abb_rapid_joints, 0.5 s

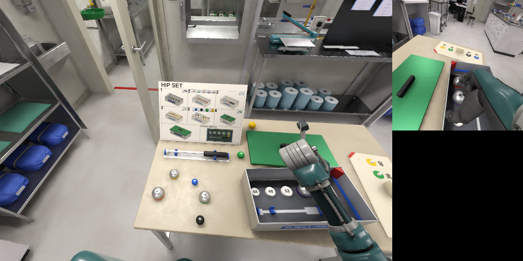R joints 30 33 -38 108 0 -110 120, 557 -237 146, 40 4 -91, 10 -100 0, 43, tips 15 7 124, 15 87 125, 6 43 74, -10 40 66, -21 39 59. Torso joints 773. Base. Camera 127 24 693, 62 24 -74, 36 -93 0
MoveAbsJ [30.3,33.3,-38.0,107.6,0.0,-110.3,120.3], vmax, fine, tool0;
g_MoveTo 43.0;
Set_thumb [15.0,7.0,124.3];
Set_index [15.3,86.7,125.4];
Set_middle [6.2,43.3,74.4];
Set_ring [-9.6,40.3,65.6];
Set_little [-21.1,39.3,59.2];
Set_torso [772.9];
Set_base [0.0,0.0,0.0];

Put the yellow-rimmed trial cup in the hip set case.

MoveAbsJ [30.9,31.1,-45.4,114.9,2.0,-106.1,111.0], vmax, fine, tool0;
g_MoveTo 43.1;
Set_thumb [14.9,7.1,124.3];
Set_index [15.4,86.6,125.5];
Set_middle [6.2,43.3,74.5];
Set_ring [-9.7,40.2,65.5];
Set_little [-20.8,39.3,59.3];
Set_base [0.1,-0.2,0.0];
